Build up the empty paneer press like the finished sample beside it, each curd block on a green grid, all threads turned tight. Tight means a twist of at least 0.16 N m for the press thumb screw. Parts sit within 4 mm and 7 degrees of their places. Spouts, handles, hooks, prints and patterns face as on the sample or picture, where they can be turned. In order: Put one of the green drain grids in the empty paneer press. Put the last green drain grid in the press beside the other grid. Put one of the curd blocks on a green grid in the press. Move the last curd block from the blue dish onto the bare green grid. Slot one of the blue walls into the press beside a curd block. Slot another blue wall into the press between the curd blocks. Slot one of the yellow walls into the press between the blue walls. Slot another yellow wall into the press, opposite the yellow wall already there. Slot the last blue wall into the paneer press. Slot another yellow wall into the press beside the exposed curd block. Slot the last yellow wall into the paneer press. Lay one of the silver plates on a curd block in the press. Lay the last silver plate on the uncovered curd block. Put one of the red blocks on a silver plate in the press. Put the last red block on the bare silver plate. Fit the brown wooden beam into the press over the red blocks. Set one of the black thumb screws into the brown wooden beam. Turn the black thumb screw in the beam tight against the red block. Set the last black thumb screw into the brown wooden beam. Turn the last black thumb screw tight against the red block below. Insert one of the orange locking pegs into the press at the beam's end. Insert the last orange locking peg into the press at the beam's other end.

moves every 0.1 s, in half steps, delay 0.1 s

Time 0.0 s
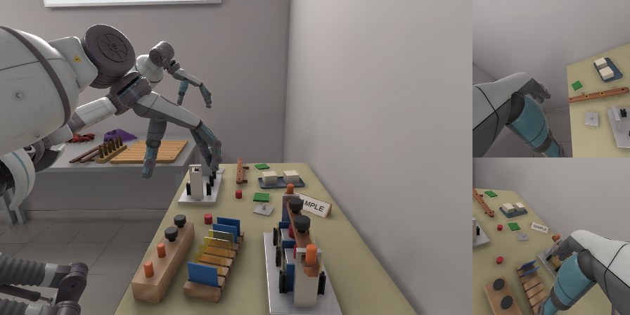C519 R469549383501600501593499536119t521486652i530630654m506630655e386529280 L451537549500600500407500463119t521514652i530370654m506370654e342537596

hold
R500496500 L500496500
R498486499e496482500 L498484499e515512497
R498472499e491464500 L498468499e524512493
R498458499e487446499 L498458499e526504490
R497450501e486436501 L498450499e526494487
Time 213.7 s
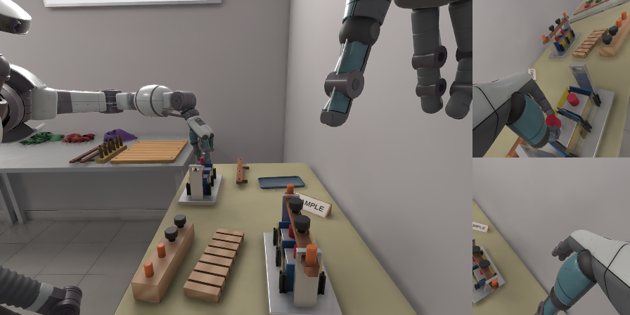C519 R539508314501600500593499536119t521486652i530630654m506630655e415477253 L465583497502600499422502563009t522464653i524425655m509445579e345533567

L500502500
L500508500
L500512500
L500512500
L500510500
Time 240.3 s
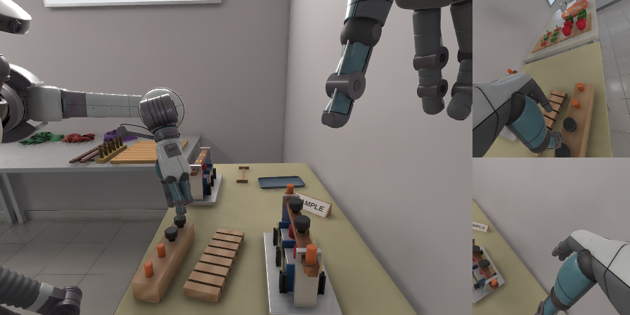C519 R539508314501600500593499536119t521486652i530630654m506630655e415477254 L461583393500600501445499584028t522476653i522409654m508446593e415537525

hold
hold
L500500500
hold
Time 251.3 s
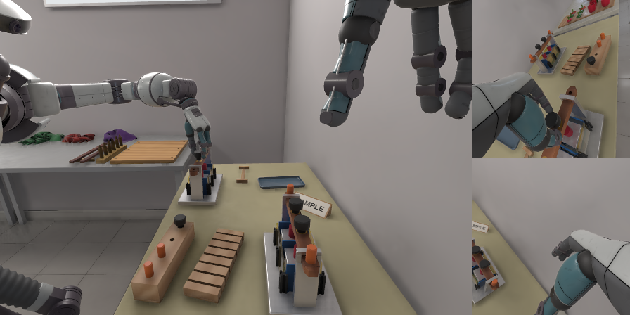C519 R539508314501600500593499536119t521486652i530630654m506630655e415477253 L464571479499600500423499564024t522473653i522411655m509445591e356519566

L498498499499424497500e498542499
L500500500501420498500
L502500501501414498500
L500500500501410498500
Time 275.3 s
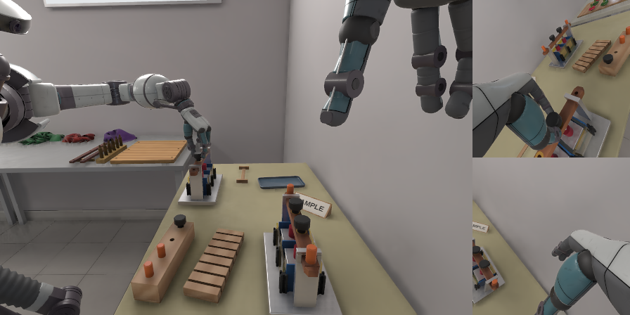C519 R539508314501600500593499536119t521486652i530630654m506630655e415477253 L464572479501600501427500569016t523467653i523419654m509444578e357523565

L499500497499586502500
L499500497499592502500e566514475
L499500497499600502500
L499500497502608501500
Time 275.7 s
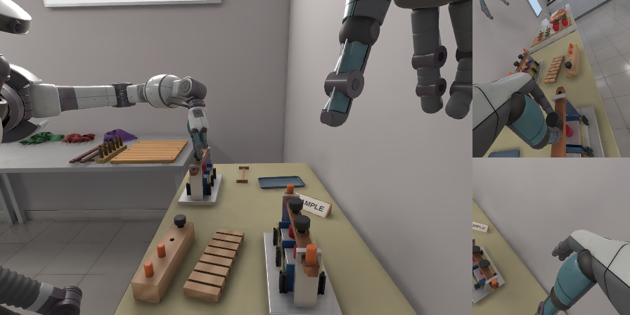C519 R539508314501600500593499536119t521486652i530630654m506630655e415477254 L464572478501600500479501598016t522467653i523419654m509444578e369526561

L499502497502614501500e605510446
L499502497503616502500t500489497
L499500497503616502500t501495499i501505499e601494437
L497500498503614502500t501500500i500499500e594474438
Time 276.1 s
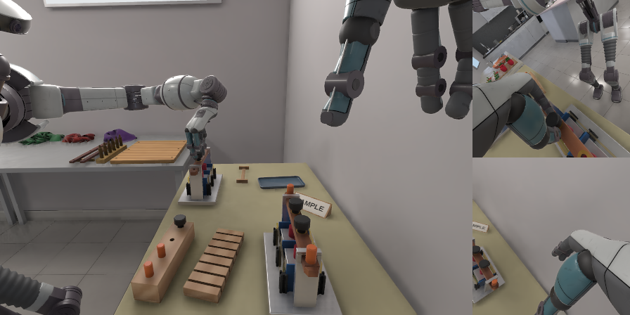C519 R539508314501600500593499536119t521486652i530630654m506630655e415477254 L464572478502600499554500584016t522467653i523419654m509444578e388528551

L497500501505582503500t500501500e566458455
L498498503505538503500i500499500
L500500504503476502500t499501500
L500500504502422501500t500502500i500499500e446502539
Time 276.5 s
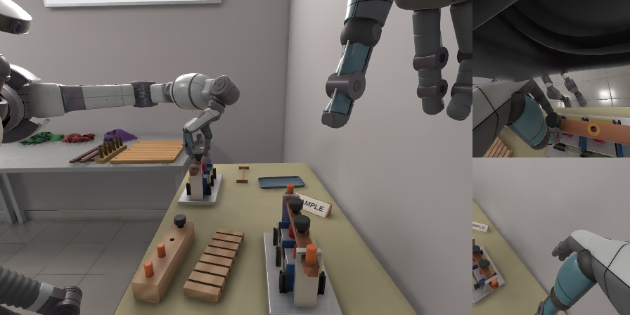C519 R539508313501600500593499536119t521486652i530630654m506630655e415477253 L464572478500600499585500552019t522469653i523417655m509444578e395523546

L500502504500390500500t500505500i499495500m500501502
L500500504500380500500t500503500i499495500m500502508
L499500502498380499500m500502509
L500498500499380497500m500501509
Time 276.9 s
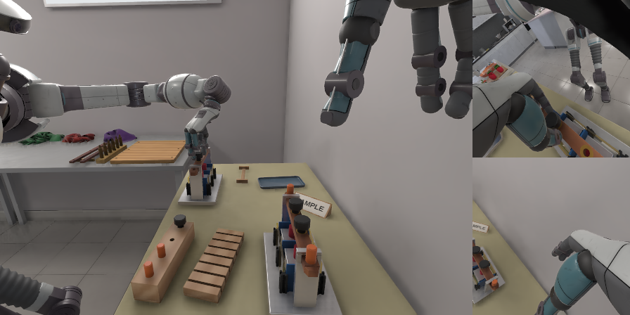C519 R539508314501600500593499537119t521486652i530630654m506630655e415477253 L464572479499600501529499596024t522473653i522412655m509446583e378524557

L500498500497388496500m500500507e396484547
L499498502497400496500m500500503
L499498502497408496500m500500503
L499500502497414496500e441476520
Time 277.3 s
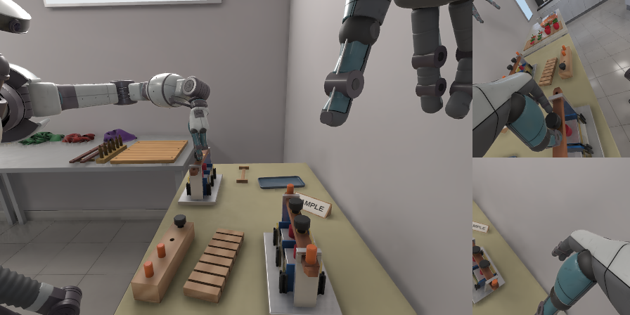C519 R539507314501600500593499536119t521486652i530630654m506630655e415477253 L464572479499600501457499590024t522473653i522411655m509446591e361520564

L500500500497420496500
L500498500499422497500
L499500497499422497500e486512504
L500498500499422497500e501544498
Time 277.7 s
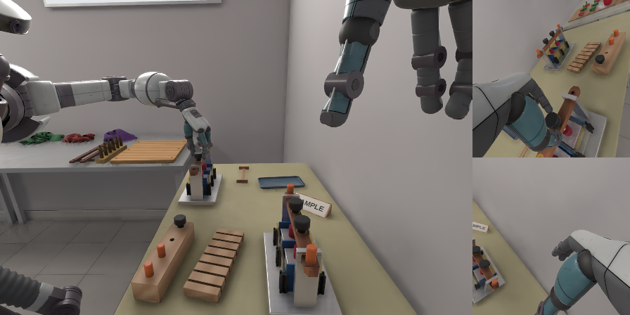C519 R539508314501600500593499536119t521486652i530630654m506630655e415477253 L464572479499600500420499560024t522473653i522411655m509446593e355517566

L500500500501420498500e517570494
L502498501501410498500e543586480
L500500500501398498500t500499500i500501500e569594467
L499502497501390498500t500495500i501505500
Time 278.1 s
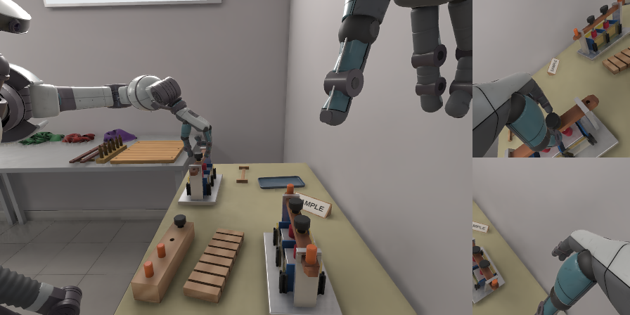C519 R539508314501600500593499536119t521486652i530630654m506630655e415477253 L464572479499600499400499499024t522473653i522411655m509446593e362534563

L501498498503386499500t500492500i501508500
L501496498504418497500t500490500i501510500
L501496498505460498500t500496500
Lt501497499i500503499m500499499
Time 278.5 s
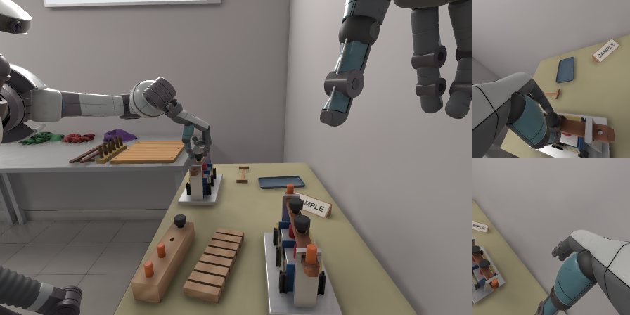C519 R539508313501600500593499536119t521486652i530630654m506630655e415477254 L464572479500600498419499442016t521468654i523417655m509446593e375539557

Lt502492497i501508497m500500497
Lt502487496i501511496m500501496
Lm500500496
L501500498500504500500t502487497i502512497m500500496
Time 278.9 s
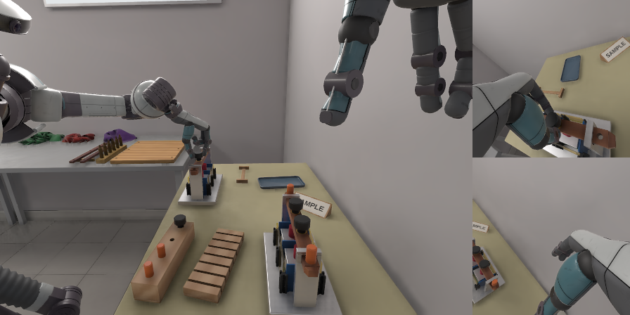C519 R539507314501600500593499536119t521486652i530630654m506630655e415477254 L464572479500600500421500438015t521467653i523418654m509446590e377539556

L500500500500536500500m500500496
L500500500499576502500m500500496
L499498502500600500500e405488543
L501498503498604499500m500500496e410476539
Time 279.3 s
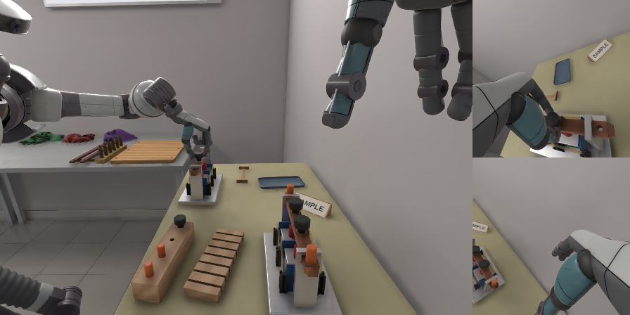C519 R539508313501600500593499536119t521486652i530630654m506630655e415477253 L464572479499600501406499467014t522467653i523418654m509446584e367537561

L501500503497598498500e423474531
L502498501497590498500m500500497
L501498498497586498500m500499498
L501498498496584500500
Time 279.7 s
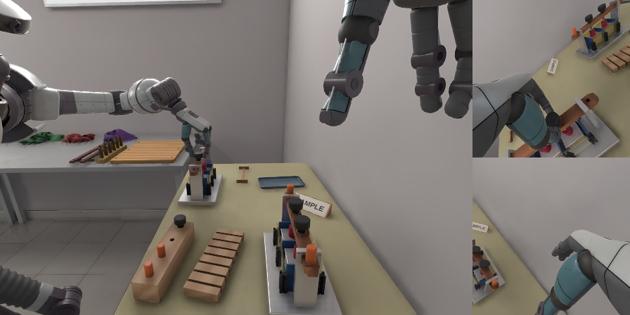C519 R539508314501600500593499536119t521486652i530630654m506630655e415477253 L464572479500600502403499525014t522467653i523418654m509446581e357534564

L500500500497584501500m500498498
L500500500497586501500e525506491
L501500498499590502500e542500487
L501498498499592502500
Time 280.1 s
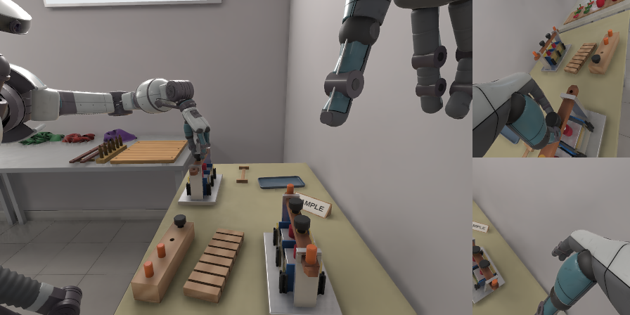C519 R539508314501600500593499536119t521486652i530630654m506630655e415477254 L464572479501600500439500579015t522467653i523418654m509444578e360535563

L501498498499600502500e577508469
L498502499501606503500
L501500498502612501500e601508451
L499500497502614501500t500489498i501511498
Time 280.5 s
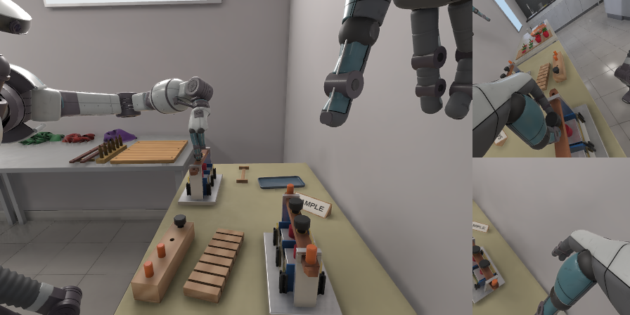C519 R539508314501600500593499536119t521486652i530630654m506630655e415477254 L464572479501600500495500600015t522467653i523418654m509444578e371537559

L499500497503614504500t500495499i500505499e606496437
L499500497503612502500t500501500i501500500e598476440
L499498497503582502500i500500499
L498498499t500501500i500499500
